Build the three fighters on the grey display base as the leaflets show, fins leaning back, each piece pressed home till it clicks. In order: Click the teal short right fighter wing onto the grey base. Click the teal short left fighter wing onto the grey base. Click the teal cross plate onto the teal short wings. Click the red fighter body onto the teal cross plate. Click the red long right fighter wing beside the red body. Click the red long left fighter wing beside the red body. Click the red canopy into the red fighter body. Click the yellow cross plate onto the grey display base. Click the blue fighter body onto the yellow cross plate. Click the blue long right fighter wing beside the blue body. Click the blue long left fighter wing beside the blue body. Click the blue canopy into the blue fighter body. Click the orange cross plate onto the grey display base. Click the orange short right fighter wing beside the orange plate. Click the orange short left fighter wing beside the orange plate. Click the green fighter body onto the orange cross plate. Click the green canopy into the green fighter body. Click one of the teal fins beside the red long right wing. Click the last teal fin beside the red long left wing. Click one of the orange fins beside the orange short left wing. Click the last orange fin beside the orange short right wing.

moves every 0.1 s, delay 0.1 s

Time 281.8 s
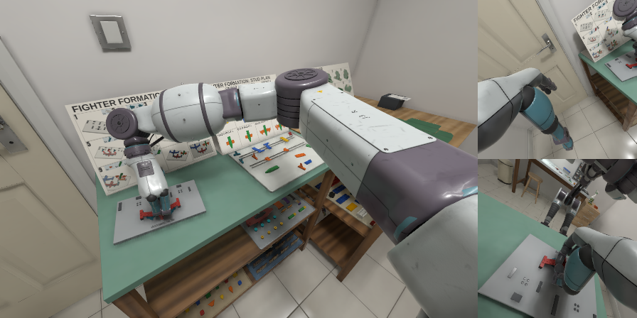C535 R447611339500600500543500410000t524548632i529566634m509555584e539537361 L380554258500600500556500417119t522514652i530370654m506370654e361540133 E466536

R498497503t500503499i500498499
R498500502t501505498i501495498m500500498
R499502501t501505498m500500496
R500506500t500503499i500498499
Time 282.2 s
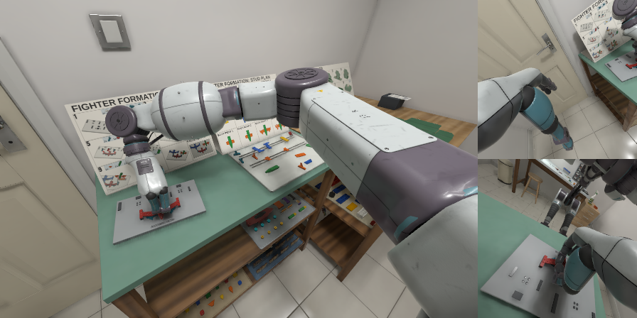C535 R447610340500600500543500410000t524549632i529565634m509555584e539537362 L380554258500600500556501417119t522514652i530370654m506370654e361540133 E466536

R500509500t500500501i499501501m500500497
R500510500m499500500
R500512500t500499500i500502502m500500502
R500512500m500500503
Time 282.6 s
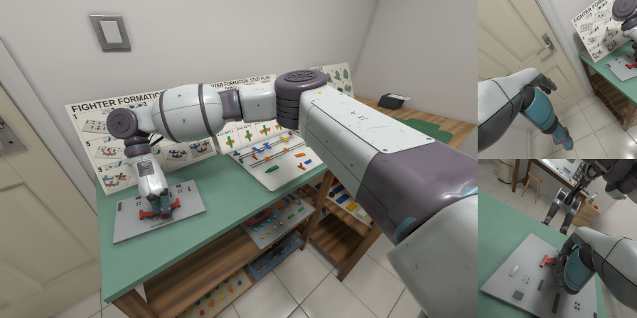C535 R447612340500600500543500410000t524548632i529564633m509555581e538538362 L380554258500600501556501417119t522514652i530370654m506370654e361540133 E466536

Rm500500503
hold
R500511501i499503503
Rm500500501
Ri499504503
R500510501t500500501
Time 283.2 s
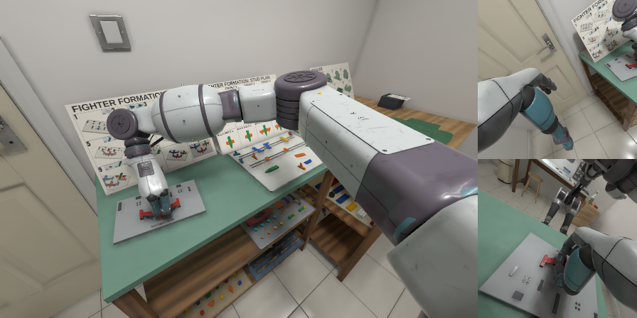C535 R447612340500600500543500410000t524548631i529564631m509555585e538538362 L380554258500600501556501417119t522514652i530370654m506370654e361540133 E466536

R500506501
R500502501t500499501e501498500
R500501500t499498501i499505504m500500502e500496500
R500501500t499495501i499508503m500500505
R500498499t500494501i499510503m500500507
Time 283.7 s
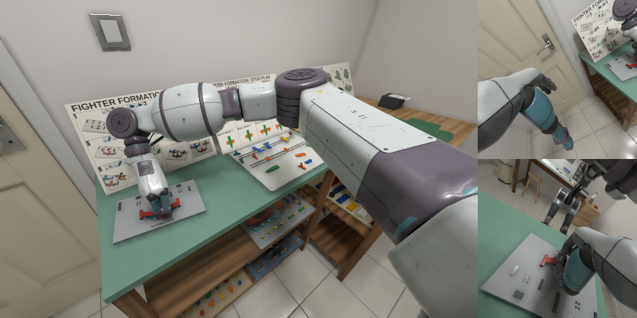C535 R447611340500600500543500410000t524546632i529565632m509555586e539537361 L380554258500600500556500417119t522514652i530370654m506370654e361540133 E466536

R500493500t500496501m500500506
R500487500i499506502
R501482501500501500500t500500501i499501501
R506477506500505500500t500501500i499499500e510486500
